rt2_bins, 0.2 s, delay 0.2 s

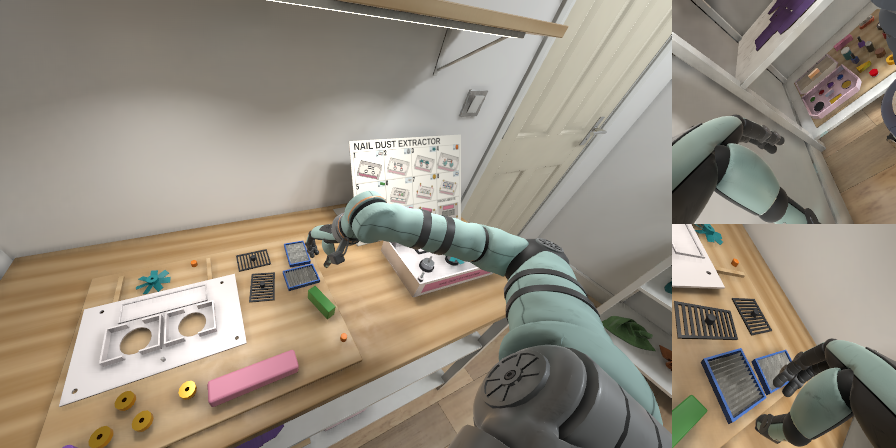R 479 -304 885, 0 0 -100, 99 16 0, 30, tips 13 18 104, 18 60 105, 3 60 105. L 70 331 469, 0 0 -100, -100 0 0, 81, tips 13 10 103, 18 -89 104, 3 -89 105. Base. Head -37 31. Camera 161 -55 1325, 58 -51 -63, -59 -80 11

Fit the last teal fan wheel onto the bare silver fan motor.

0 146 161 125 127 127 126 159 128 128 128 128 128 128 128 128 128 128 128 128 128 128 128 0 128 128 128 128 128 128 128 128 128 128 128 128 128 128
